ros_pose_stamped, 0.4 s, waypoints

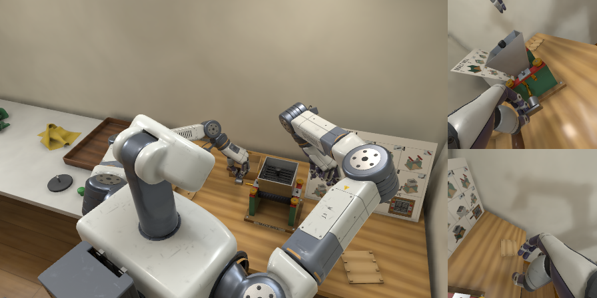R 586 -120 1026, 0 0 -100, 6 -100 0, 35, tips 15 22 125, 24 72 125, 6 72 126, -10 41 66, -21 39 60. L 612 215 836, 3 -7 -100, -31 95 -7, 0, tips 16 -39 124, 25 -53 125, 7 -54 125, -10 -43 56, -22 -42 51. Base. Camera -201 -365 1780, 61 49 -63, 60 -80 -3
right_pose: {position: {x: 0.5860, y: -0.1196, z: 1.0257}, orientation: {x: -1.000, y: -0.031, z: -0.001, w: 0.000}}
right_gripper: {position: 0.0352}
right_thumb: {thumb_x: 0.0150, thumb_y: 0.0217, thumb_z: 0.1248}
right_index: {index_x: 0.0236, index_y: 0.0718, index_z: 0.1254}
right_middle: {middle_x: 0.0064, middle_y: 0.0719, middle_z: 0.1255}
right_ring: {ring_x: -0.0099, ring_y: 0.0405, ring_z: 0.0663}
right_little: {little_x: -0.0211, little_y: 0.0387, little_z: 0.0599}
left_pose: {position: {x: 0.6122, y: 0.2151, z: 0.8355}, orientation: {x: -0.159, y: 0.987, z: -0.037, w: 0.008}}
left_gripper: {position: 0.0000}
left_thumb: {thumb_x: 0.0156, thumb_y: -0.0386, thumb_z: 0.1243}
left_index: {index_x: 0.0247, index_y: -0.0528, index_z: 0.1248}
left_middle: {middle_x: 0.0073, middle_y: -0.0535, middle_z: 0.1252}
left_ring: {ring_x: -0.0100, ring_y: -0.0429, ring_z: 0.0556}
left_little: {little_x: -0.0218, little_y: -0.0418, little_z: 0.0507}
base: {forward: 0.0000, left: 0.0000, turn_left: 0.000}

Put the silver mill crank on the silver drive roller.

right_pose: {position: {x: 0.5858, y: -0.1197, z: 1.0258}, orientation: {x: -1.000, y: -0.031, z: -0.001, w: 0.000}}
right_gripper: {position: 0.0351}
right_thumb: {thumb_x: 0.0151, thumb_y: 0.0215, thumb_z: 0.1248}
right_index: {index_x: 0.0236, index_y: 0.0720, index_z: 0.1256}
right_middle: {middle_x: 0.0064, middle_y: 0.0723, middle_z: 0.1255}
right_ring: {ring_x: -0.0099, ring_y: 0.0406, ring_z: 0.0658}
right_little: {little_x: -0.0212, little_y: 0.0391, little_z: 0.0595}
left_pose: {position: {x: 0.6141, y: 0.2112, z: 0.8351}, orientation: {x: -0.177, y: 0.984, z: 0.006, w: 0.005}}
left_thumb: {thumb_x: 0.0210, thumb_y: -0.0749, thumb_z: 0.1042}
left_index: {index_x: 0.0197, index_y: -0.0368, index_z: 0.1169}
left_middle: {middle_x: 0.0046, middle_y: -0.0359, middle_z: 0.1148}
left_ring: {ring_x: -0.0102, ring_y: -0.0424, ring_z: 0.0559}
left_little: {little_x: -0.0214, little_y: -0.0418, little_z: 0.0507}
base: {forward: 0.0000, left: 0.0001, turn_left: 0.000}
